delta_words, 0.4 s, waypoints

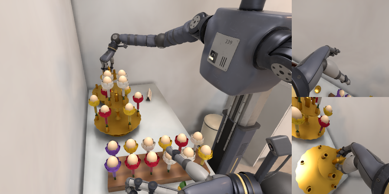R -243 460 1060, 1 100 1, -61 1 -79, 20, tips 14 29 124, 25 64 125, 6 64 125, -10 40 59, -21 40 54. L 24 284 198, -74 16 65, 67 10 74, 96, tips 15 12 123, 21 -106 124, 4 -106 125, -13 -107 122, -28 -104 102. Base. Camera 691, 2 53 85, 100 -3 0

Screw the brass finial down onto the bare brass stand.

R left 1 near 1 cw 40 close 15t502514496i498492497m500495498r500501497l500501498 L left 1 B500500500
